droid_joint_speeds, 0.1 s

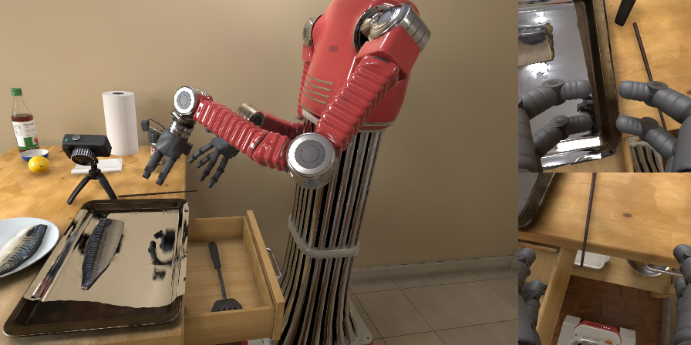R joints -2 0 -34 113 -16 -70 110, 451 -12 196, 67 16 -73, 22 -97 0, 126, tips 18 -74 147, 18 74 147, -18 81 144, -18 -74 147. L joints 36 22 -44 97 -153 85 -56, 577 124 240, 44 -9 -89, -18 -98 1, 22, tips 18 19 131, 18 -19 130, -18 -19 130, -18 19 130. Torso joints 621. Camera 483 948 610, -21 -90 -39, -98 20 7

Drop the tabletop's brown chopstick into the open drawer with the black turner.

[-0.28, 0.30, 0.28, 0.42, 0.11, -0.07, 0.05, 0.00, 0.000, 0.000, 0.000, 0.000, 0.000, 0.000, 0.000, -0.013, 0.007, 0.000, 0.000, 0.000, 0.51, -0.33, -0.77, -0.72, 0.00, -0.21, 0.91, 0.82, 0.000, 0.000, 0.000, 0.000, 0.000, 0.000, 0.000, 0.000, 0.000, 0.000, 0.000, 0.000, 0.007]
